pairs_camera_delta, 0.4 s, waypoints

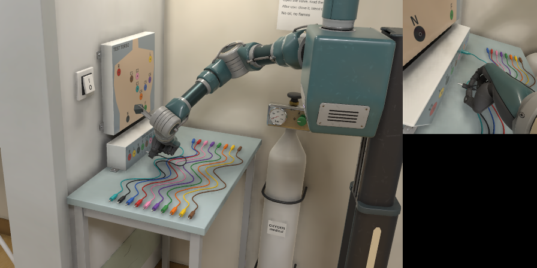R -157 75 1548, -42 78 47, 41 -30 86, 1, tips 18 35 106, 19 55 108, 6 45 62, -10 43 56, -22 42 51. Base. Camera 656, 4 -93 -36

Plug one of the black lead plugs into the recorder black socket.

position x=-17 y=-7 z=+4 rotation rx=-2.1 ry=-1.0 rz=-6.9 grip=-1 thumb thumb_x=+1 thumb_y=+7 thumb_z=-3 index index_x=+1 index_y=-7 index_z=-4 middle middle_x=+0 middle_y=+0 middle_z=+0 ring ring_x=+0 ring_y=+0 ring_z=+0 little little_x=+0 little_y=+0 little_z=+0 | base forward=+0 left=+0 turn_left=+0.0
